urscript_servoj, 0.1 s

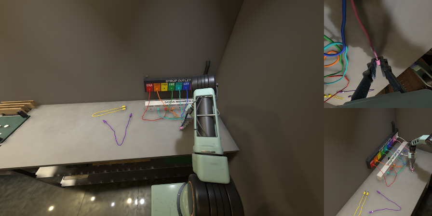R joints 9 65 -18 75 37 72 -161, 522 -80 42, -25 43 -87, -86 -50 0, 14. Torso joints 416. Base. Head -4 44. Camera 2 129 756, 72 -5 -69, -7 -100 0
servoj([0.1515, 1.1291, -0.3137, 1.3077, 0.6390, 1.2509, -2.8157])
rq_move(229)
set_torso([0.416])
set_base([0.000, 0.000, 0.0000])
set_head([-0.0689, 0.7672])

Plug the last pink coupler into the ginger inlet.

servoj([0.1523, 1.0623, -0.3317, 1.3757, 0.6974, 1.2375, -2.7385])
rq_move(255)
set_base([0.000, 0.000, 0.0003])
set_head([-0.0661, 0.7694])
